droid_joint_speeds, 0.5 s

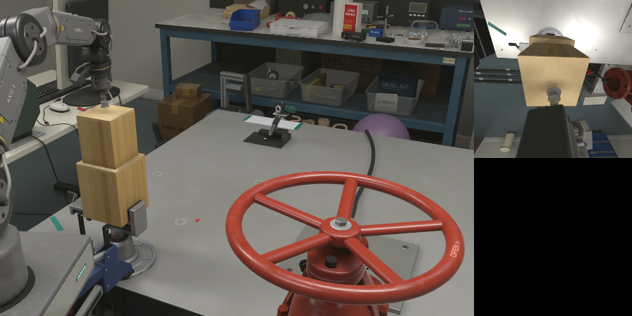R joints -97 49 -15 56 9 73 -3, 71 627 496, 4 5 -100, 100 -4 4, 40. Torso joints 532. Base. Camera 561 -674 953, -9 91 -41, 99 10 0

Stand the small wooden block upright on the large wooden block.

[-0.13, -0.57, -0.03, 0.83, -0.05, -0.87, 0.00, 0.00, 0.000, 0.000, 0.000, 0.000]
